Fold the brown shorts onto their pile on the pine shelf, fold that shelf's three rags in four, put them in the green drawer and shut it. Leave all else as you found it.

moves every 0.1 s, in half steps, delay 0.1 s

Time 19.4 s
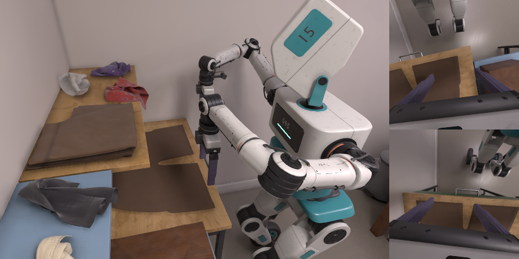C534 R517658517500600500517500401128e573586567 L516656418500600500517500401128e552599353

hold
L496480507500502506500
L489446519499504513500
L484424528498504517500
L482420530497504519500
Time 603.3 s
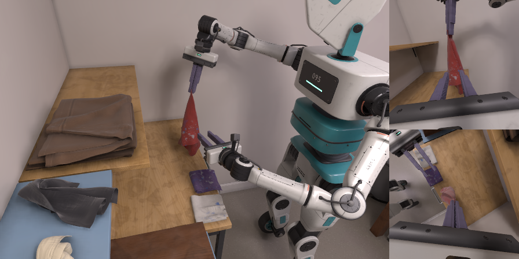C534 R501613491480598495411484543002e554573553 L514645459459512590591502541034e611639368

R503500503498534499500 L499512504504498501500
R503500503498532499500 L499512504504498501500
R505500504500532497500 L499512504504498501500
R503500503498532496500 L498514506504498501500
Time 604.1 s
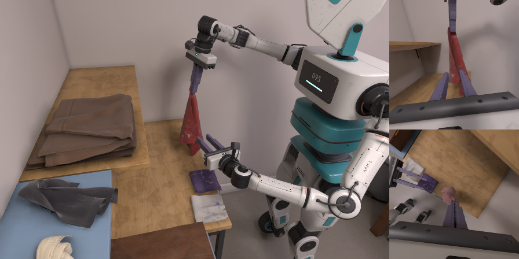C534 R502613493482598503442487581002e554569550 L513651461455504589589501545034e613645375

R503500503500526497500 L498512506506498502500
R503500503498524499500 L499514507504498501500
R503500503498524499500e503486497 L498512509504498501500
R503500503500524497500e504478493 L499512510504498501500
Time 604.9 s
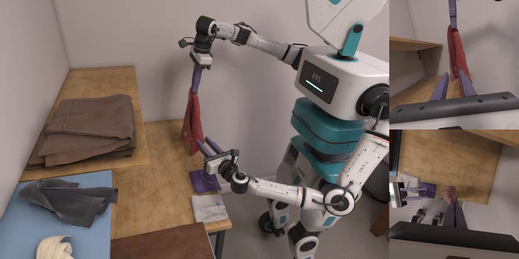C534 R503613494487599507475490596002e554566548 L512656465453496588588500547034e615651383

R502500501500508500500 L499506504
L499502502
hold
hold
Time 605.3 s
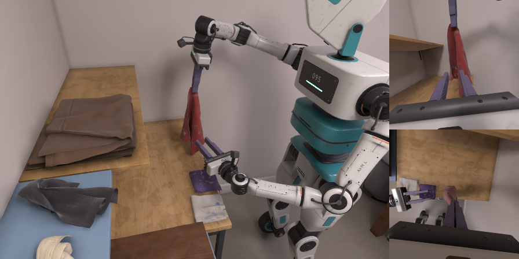C534 R503613494487599507480490597002e554566548 L512657466451495587587500549034e616652384

hold
hold
hold
hold
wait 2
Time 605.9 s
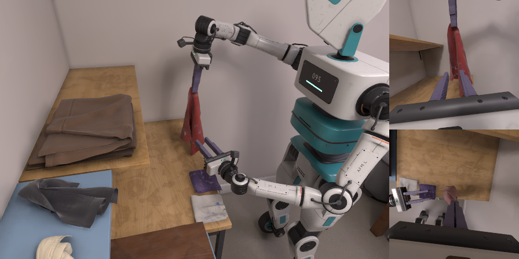C534 R503613494487599507479490597002e554566548 L512657466451495587587500549034e616652384

hold
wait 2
L494510510500494500500
L486520519500488500497
L483524525500486500500
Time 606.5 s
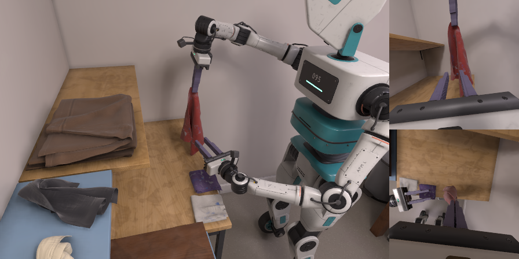C534 R503613494487599507479490597002e554566548 L510659468448495585585500553034e616653387

L482520524500486500500
L479516524500486500500
L479514524500486500500
L478508526500486500500
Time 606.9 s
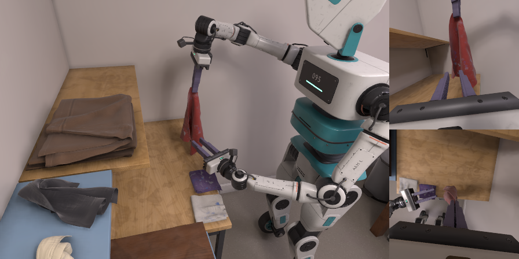C534 R503613494487599507479490597002e554566548 L506663473440494580580500560031e617655393

L475504526500488500500
L476502527
L475500529498498499497
L474498530
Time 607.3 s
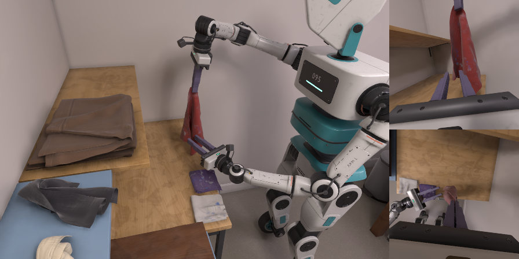C534 R503613494487599507479490597002e554566548 L500664479435495576576500565028e614655402

L474496530
L484498518
L495498506
hold
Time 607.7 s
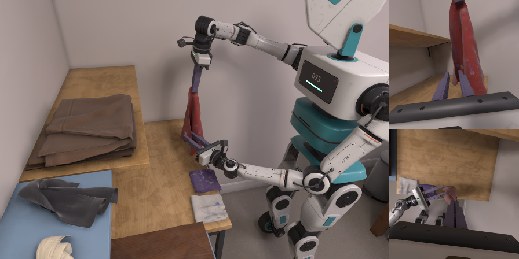C534 R503613494487599507479490597002e554566548 L497663484435495576576500565028e610654406

hold
R500500500
hold
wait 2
L497502500500500500490
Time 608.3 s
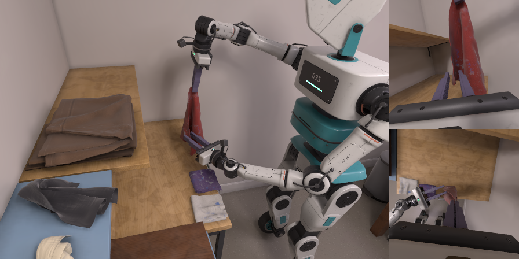C534 R503613494487599507479490597002e554566548 L497663484435495576576500565028e610654406

L495504503500500500481
hold
hold
hold
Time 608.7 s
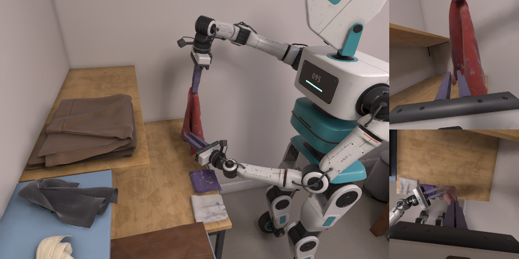C534 R503613494487599507479490597002e554566548 L496664484435495576576500565008e609653407

L500502500500500500495
hold
hold
hold
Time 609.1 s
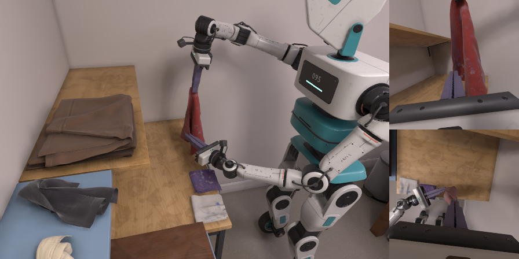C534 R503613494487599507479490597002e554566548 L496664484435495576576500565002e609653407

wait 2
R500500506500496500500 L504496495496500499500
R499500510499490502500 L507494492491502498500
R498500514499484502500 L506494490488502495500
R497502516499482502500 L508494488487504494500
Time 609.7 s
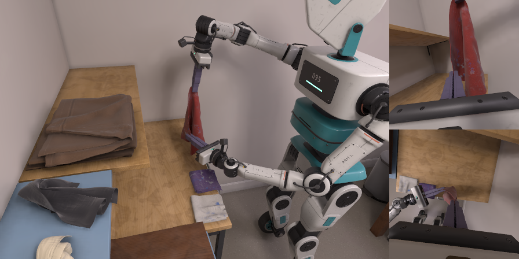C534 R503613496486599506473491596002e555566551 L497663483435501576576502565002e609652401

R497504516497482503500 L509492487485504495500
R498504517497482503500 L509492487485504495500
R499504520497480503500 L512490486484504494500
R497504519496478502500 L512488486482506493500
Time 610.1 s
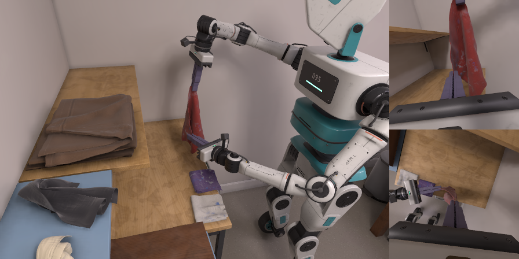C534 R503614500483599502459491591002e556568557 L499661480437512577578506562002e604645386

R497506519496476502500 L512488486482506493500
R499508520497474503500 L512488486482506493500
R499508520497474503500 L513488485481506491500
R499508520497474503500 L514488483479506490500
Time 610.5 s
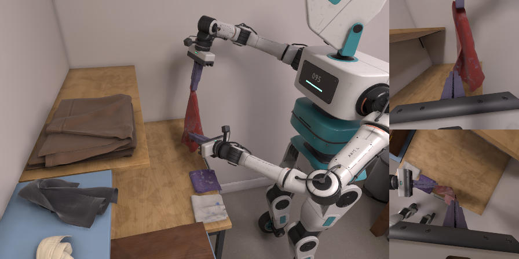C534 R502615504482598496443493582002e559571563 L502658477441525577581510558002e593624372

R497510519497472503500 L514488483479504490500
R497510519497472503500 L514486483479504490500
R499512520496472505500 L513486479477506490500
R498512517496472505500 L514486483475506489500
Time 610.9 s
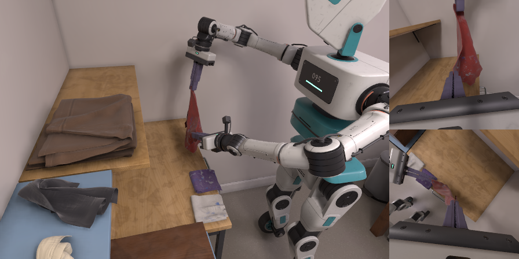C534 R502618508480597489427492568002e562574570 L505655472446541574583514553002e583593370

R498514517497470503500 L513484485477506490500
R498516517497470503500 L513484485475506492500
R500516516496470505500 L515482486477506490500
R500516516496470505500 L513480488477506490500
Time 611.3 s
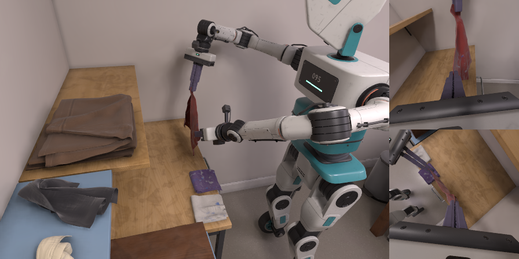C534 R501621512480597483413491549002e565577575 L508651469452557567587517547002e582573375

R498518514497472503500 L512482486478506492500e503432530
R498520511497472503500 L512482486478504492500e505436531
R499520513496472505500 L512480489478504492500
R501518511496472505500 L514482491478506492500
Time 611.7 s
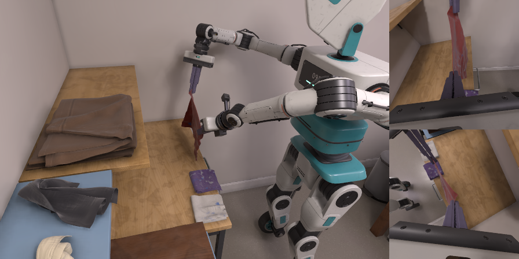C534 R501625515482595476405490530002e567581579 L511647466459570558589518541002e583560381

R501518511497472503500 L511482491478506492500
R499520510497474503500 L511482491480504493500
R501520508499474504500e506506508 L511482491480504493500
R501520508499474504500e506504508 L509482492481504491500
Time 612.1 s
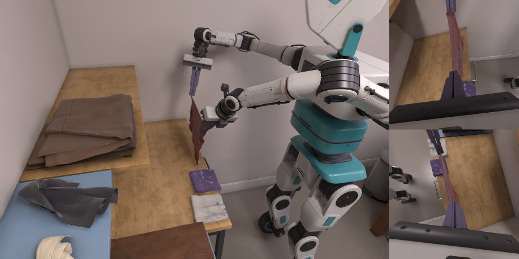C534 R501630517485594470401488509002e569583581 L513642464465581547592519535002e584552386

R499520507497476503500 L509482492481504491500
R499520507497478503500 L508484494482504493500
R502518507499480504500 L508484494482504493500
R502516507499480504500 L510486495484504494500
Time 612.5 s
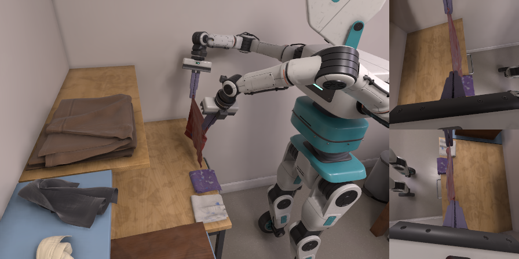C534 R502634517488593466401485492002e570585582 L515639463471588537594518529002e584548392

R500516506499482502500 L507486495485504495500
R499514507499484502500 L505486494485502495500
R499514507500486503500 L505488494485502495500
R499512507500488503500 L507490495488502495500
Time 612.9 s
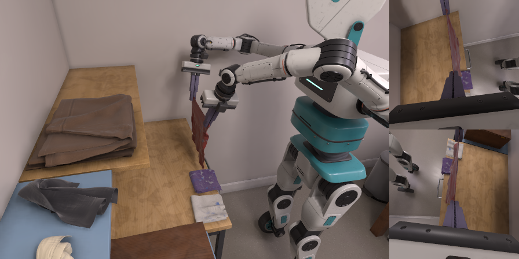C534 R502637518492592462404483479002e570587582 L516636463475593529595518525002e585545397

L504494495
hold
R499502507
R499502507
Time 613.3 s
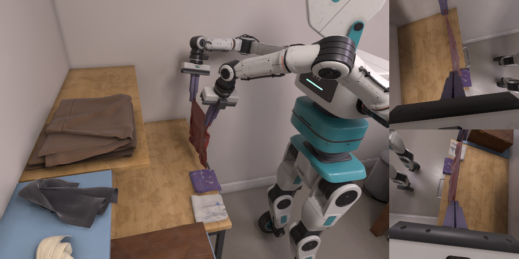C534 R502638517493592461405482476002e570587583 L517635463477593527596517524002e585545398

R499496507 L500496494
hold
hold
hold
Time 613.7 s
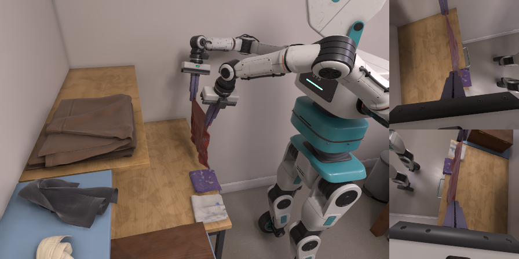C534 R502637517492592461405482476002e570587583 L517634463477593527596517524002e585545398

L500500494497500500500
hold
hold
hold
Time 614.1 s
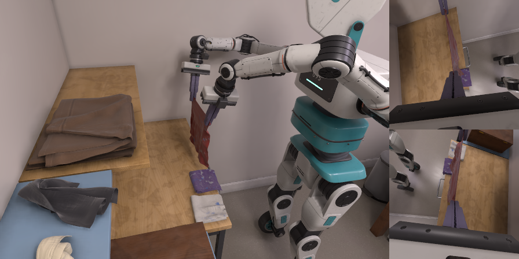C534 R502637517493592461405482476002e570587583 L517634463477594526596517524002e585544398

hold
hold
hold
hold
hold
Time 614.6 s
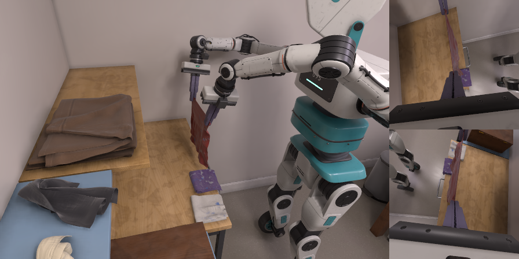C534 R502637517493592461405482476002e570587583 L517634463477594526596517524002e585544398

hold
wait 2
Re497510495
R499502507504500501500e495526493
Re495538490
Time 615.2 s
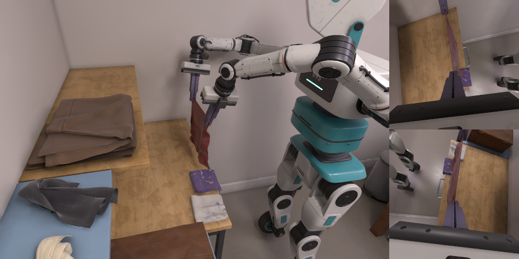C534 R502637517492592462405482475002e570589582 L517634463477594526596517524002e585544398

R499502507503502500500e494538489
Re493538486
Re493538483
Re493538483
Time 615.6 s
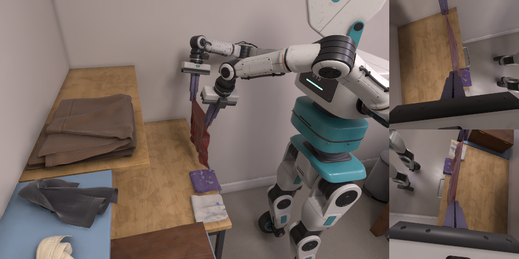C534 R502637518493592462405482475002e569597580 L517634463477594526596517524002e585544398

Re490550475
Re491546474
Re491538474
Re491538471
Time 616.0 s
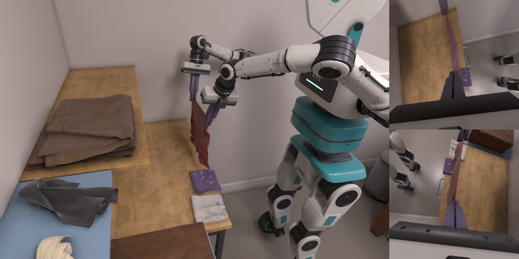C534 R502637517493592461405482475002e568607575 L517634463476594526596517524002e585544398

Re490538465
Re490536462
Re490536462
R498500506
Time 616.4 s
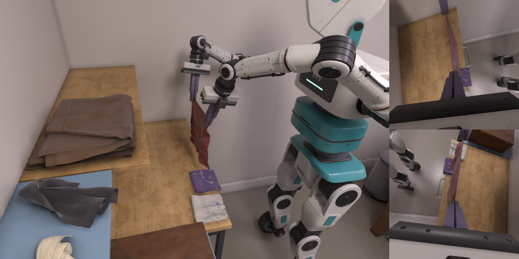C534 R502637518492592461405482475002e566613570 L517634463476594526596517524002e585544398

hold
hold
hold
hold
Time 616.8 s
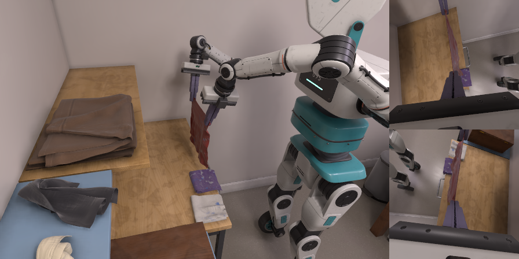C534 R502637518493592462405482475002e566615568 L517634463477594526596517524002e585544398

Le495514485
Le488532468
Le486542461
Le485550463
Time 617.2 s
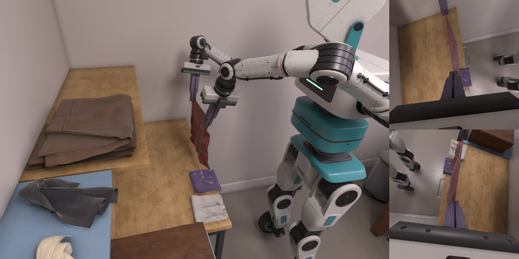C534 R502637518493592462405482475002e566615568 L517634463477594526596517524002e583550393

Le485554466
Le485556468
Le485560474
Le487564478
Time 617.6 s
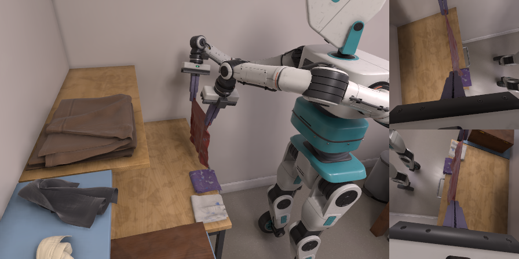C534 R502637518493592462405482475002e566615568 L517634463477594526596517524002e579562387

Le489564482
Le489566488
Le492548493
hold
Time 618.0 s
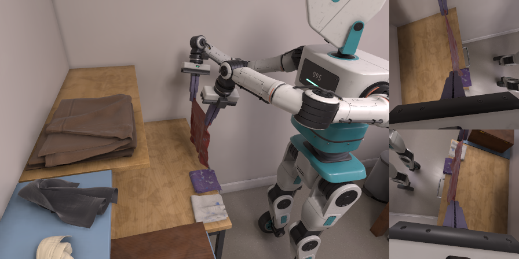C534 R502637518493592462405482475002e566615568 L517634463477594526596517524002e577575385

hold
hold
B503500495
B510500482
B518500469
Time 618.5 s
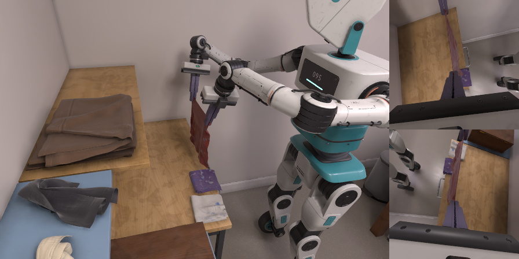C534 R502637519492592462405482476002e567615569 L516634464477594527596517523002e573576386

R496498510 L494498498 B521499465
B516499474
hold
R502502504 L504502493
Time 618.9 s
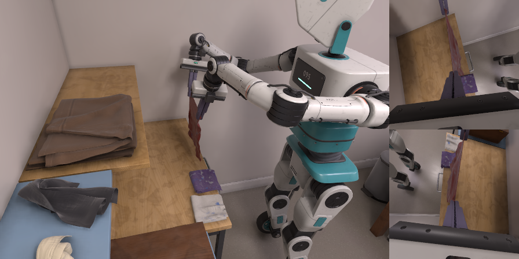C534 R499637531489592462403482485002e568615575 L508634476480594528598517514002e560575392

hold
hold
hold
hold
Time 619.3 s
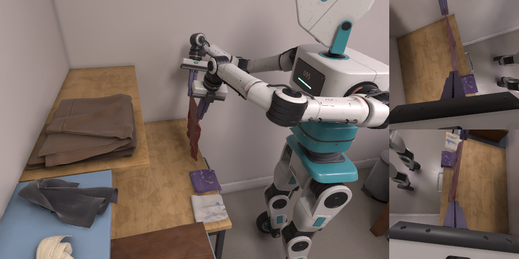C534 R499638531489592463403482484002e568615574 L509634475479594528597517515002e561576391

hold
R500500500500500500500 L500500500500500500500
hold
hold
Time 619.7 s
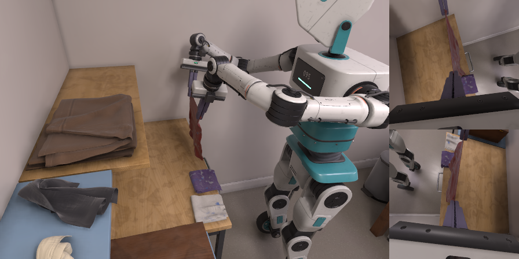C534 R499638530489592462403482484002e568615574 L509634475479594528597517514002e561576391

hold
hold
hold
hold
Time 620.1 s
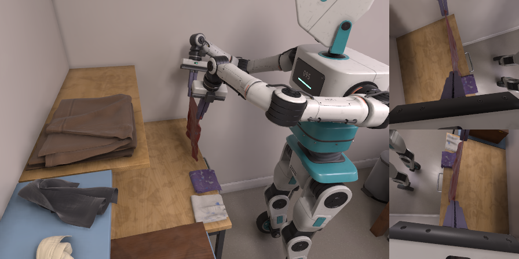C534 R499638530489592462403482484002e568615574 L509634475479594528597517515002e561576392

hold
hold
hold
hold
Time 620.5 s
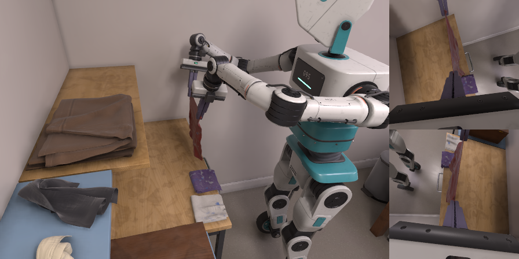C534 R499638530489592462403482484002e568615574 L509634475479594528597517515002e561576392

hold
hold
hold
hold
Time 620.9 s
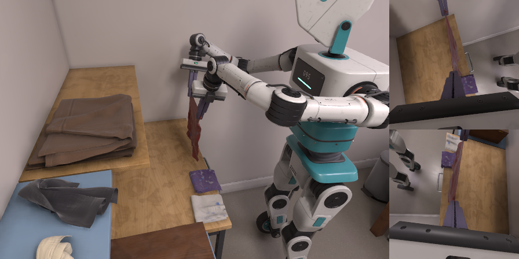C534 R499638530489592462403482484002e568615574 L509634475479594528597517515002e561576392

hold
hold
hold
hold
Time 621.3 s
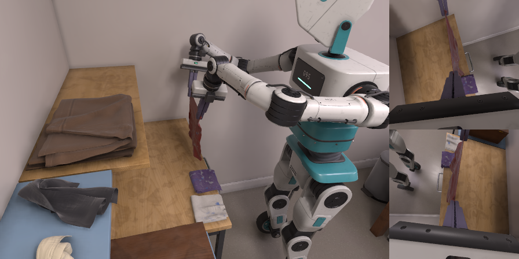C534 R499638530489592462403482484002e568615574 L509634475479594528597517515002e561576392

R512494516500498500500e511490520 L515496510500498500500
R526494528500496500500e527484539 L533498523502494501500
R532496533500494500500e533482544 L539502528502494504500
R533498529500494500500e534482543 L537506527502494501500
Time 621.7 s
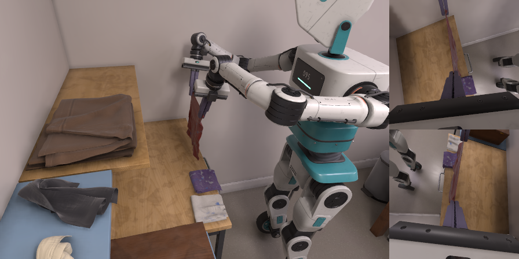C534 R503637534490592461403482481002e572613581 L513634479478593528597518517002e561575392

R530500526500494500500e536480541 L534508525502494501500
R529502525500494500500e534480537 L533510523502494501500
R531504522498496499500e535486533 L534510522502494501500
R533510520e536494529 L534512522502494501500
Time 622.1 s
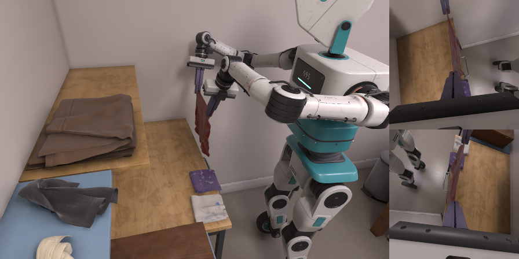C534 R510637539492591460405481477002e580609589 L521636484475593528596519522002e561574394

R531520519500500500500 L535518520
R525528517 L534526519
R516532512 L527532515
R506534505 L516536509
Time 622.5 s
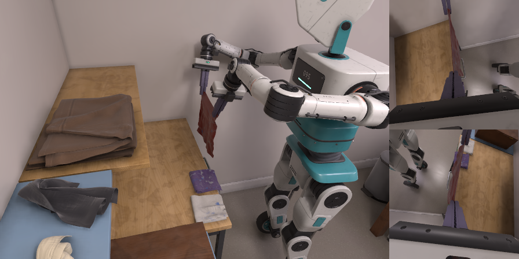C534 R515641542492591459405480476002e586609593 L527640488474592528595520524002e560575395

R500536500 L506540502
R497536500 L500542500
R493540499 L496544499
R491540498 L491544498
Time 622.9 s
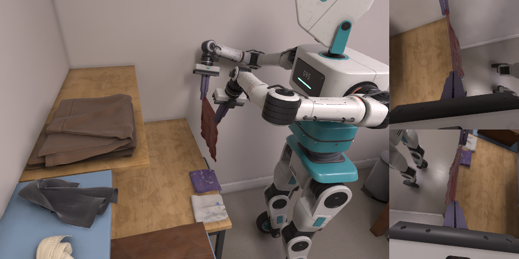C534 R516650543492591459405481476002e589611594 L529649489474592528595519524002e560580396

R494524498 L491526498
R496508499 L494510498
R484504497 L485504495502500501500
R471504494500500503500 L473504492
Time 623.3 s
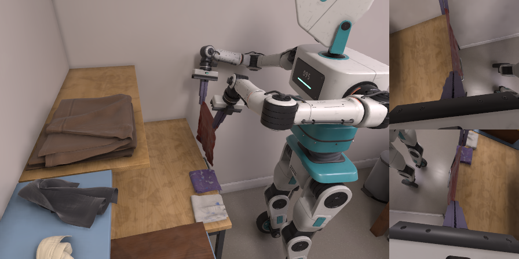C534 R514655542492591459405481477002e587613592 L527655489474592529595519524002e559583396

R464506490 L464506490499500502500
R463506491500500503500 L464506490
R464506493500500503500 L465506491500500503500
R464506493 L465506491500500503500
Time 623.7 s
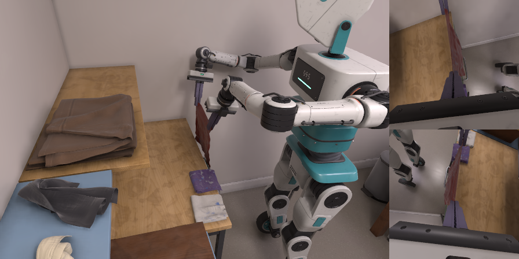C534 R506656540491591459405480476002e581615588 L520656487473592528595520523002e559584396

R465506491500500503500 L464506490
R465504491 L464504490499500502500
R464504493500500503500 L465504491500500503500
R464506493 L465506491500500503500
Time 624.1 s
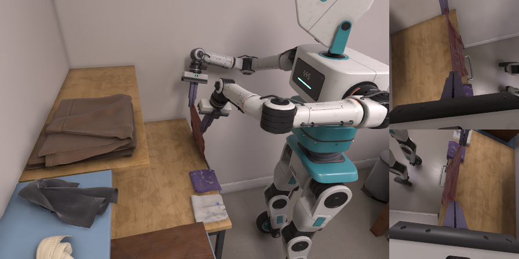C534 R498657538490590459405478476002e575615582 L512657485472592528595522523002e559586397

R465508491500500503500 L465508491
R465508491 L465508491499500502500
R464512493499500504500 L465510491499500504500
R465512491 L465512491
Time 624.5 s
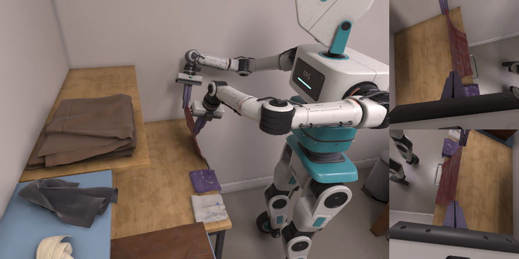C534 R491659536489590458406477476002e570615577 L504659483471591528595523523002e559588398

R467514492500502503500 L467516490499500504500
R467516492502502504500 L468516491
R470518492 L470516492
R468516494499500504500 L470516492500498503500
